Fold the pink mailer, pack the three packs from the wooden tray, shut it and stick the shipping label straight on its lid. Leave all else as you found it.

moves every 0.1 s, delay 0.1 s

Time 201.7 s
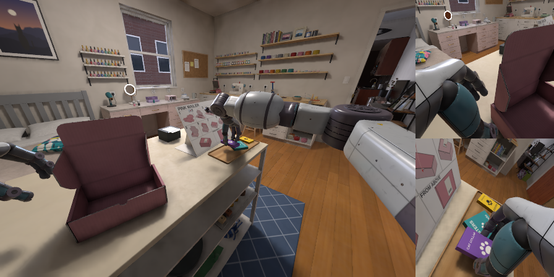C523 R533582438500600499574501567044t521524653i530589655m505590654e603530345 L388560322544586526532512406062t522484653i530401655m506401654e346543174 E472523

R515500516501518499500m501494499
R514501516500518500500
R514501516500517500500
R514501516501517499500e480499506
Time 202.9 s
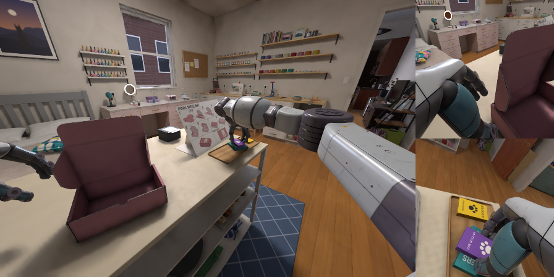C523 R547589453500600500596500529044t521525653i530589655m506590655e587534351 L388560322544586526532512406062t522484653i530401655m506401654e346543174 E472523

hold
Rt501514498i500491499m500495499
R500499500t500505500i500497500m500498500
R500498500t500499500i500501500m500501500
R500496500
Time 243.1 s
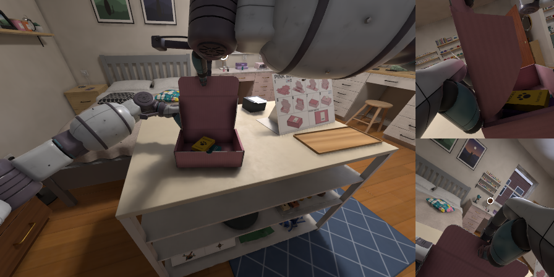C534 R496523375499585553498447585000t522548653i530568655m506569654e612501302 L490580387559580487420556480013t521458652i530425655m506425655e374571301 E504534

R500506487511501500500 Lt501500500i500503499m500501499
R500510484517500500500 Lt501495499i500504499m500502499
R500513487519500499500e505512502 Lt501497499i500503499m500501499
R500516492519500499500e501513504
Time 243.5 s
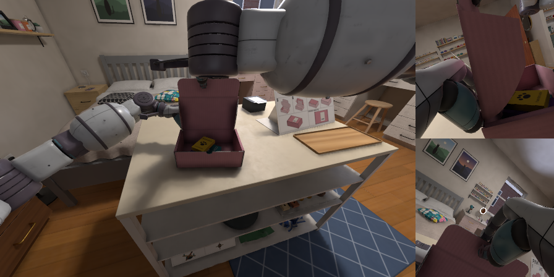C534 R496524371498577564499436577000t522549653i530568655m506569654e614503302 L490580387559580487420556480012t521458653i530426655m506426654e374571301 E504534

R500518495518500500500i499489496m500494498e498514505
R501521497518501500500e497519508
R501523500518501500500e496520510
R501526502518500500500e494522510 Lt500499500e500500500
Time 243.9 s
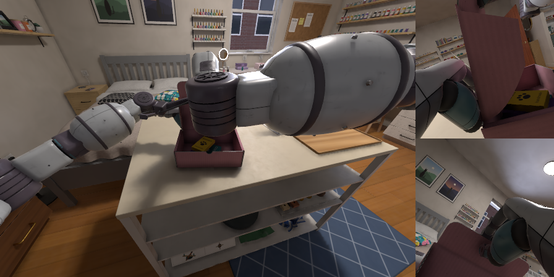C534 R496527368498556583499417556000t522553651i530571655m506572655e614508304 L490580387559580487420556480009t521456652i530427654m506427654e374571302 E504534

R500529502518500500500e494523510
R500529502518501500500e490524512
R501528502518501500500t501509497i500489496m500494498e490524511 L500500500
R500530504517500499500e492532510 Lt501500500
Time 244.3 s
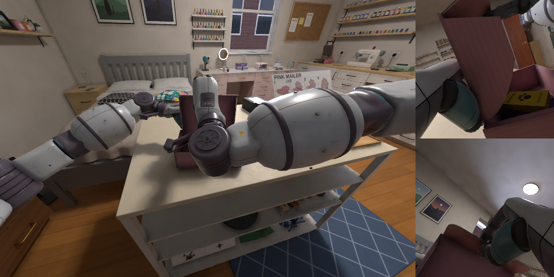C534 R496536367498529596500404529000t522551652i530570655m506571655e611517308 L489580387559580487420556480008t521455652i530428654m506427654e375571302 E504534

R500528508517500500500e493539509 Lt501502500
R501525509513500500500t501512496m501495498e494536507 Li500499500
R500515507e498520503
Lt501500500i500501500m500502500
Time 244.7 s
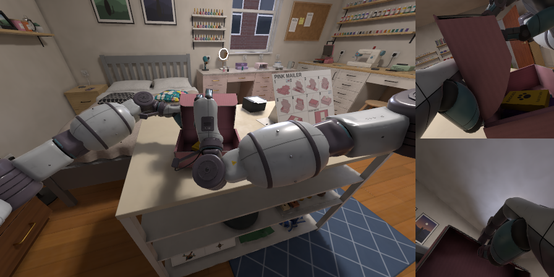C534 R496543369498507600500400507001t522550653i530572656m506573656e608530311 L489579387559580486420556480009t521456652i530428654m506427654e375571301 E504534

Lt501497500i500503500m500503500
R500507503
hold
hold
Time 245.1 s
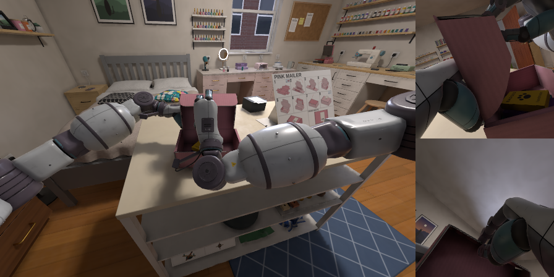C534 R497543369498507600500400507001t522551652i530572656m506573656e608531311 L489579387559579486420556480006t521455652i529429654m506429654e375571302 E504534

R500504501496500500500t500505498i500493498m500496498 Lt500501500
R500501498495500500500t500501500i500499500m500499500 Li500501500
R500498497494500499500t500499500i500501500m500501500 Lt500502501
R500495496494500499500i500501500 Li500498500m500497501
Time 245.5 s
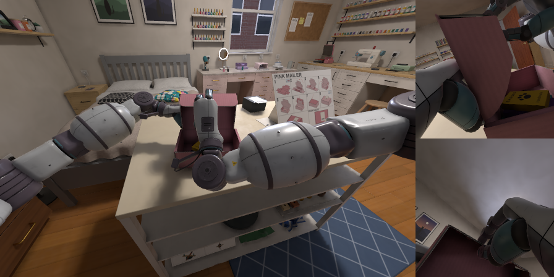C534 R497543368498510599500401510004t522549653i530573656m506573656e608531311 L489579387559579486420556480006t521455652i529429655m506430654e375571301 E504534

R500493495495500500500i500501500m500501500
R500492495495500500500t500499500m500501500e501492498
R500489494493500500500t500495500i500504499m500505499e503488497 Lm500498500
R500484492490500500500t500490500i500507498m500508498e506486495 Lt500501500
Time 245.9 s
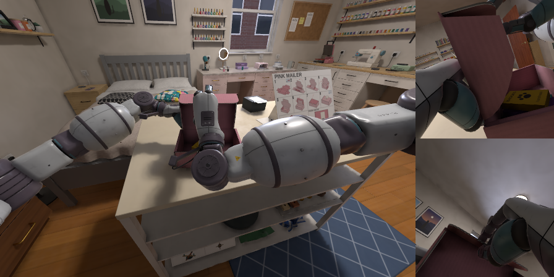C534 R497540366498518598499402518006t522549653i530575656m506576656e610529309 L489579387559580487420556480009t521457653i529428654m506427655e374571301 E504534

R500482490487500500500t500487500i499510498m500511498e507483494
R500480489486500500500t500486500i499512498m500509499e506482494 Li500499500
R500479487484500500500t500486500i499511499m500508500e505482494
R501478487482500500500t500487500i500509500m500508500e504481493
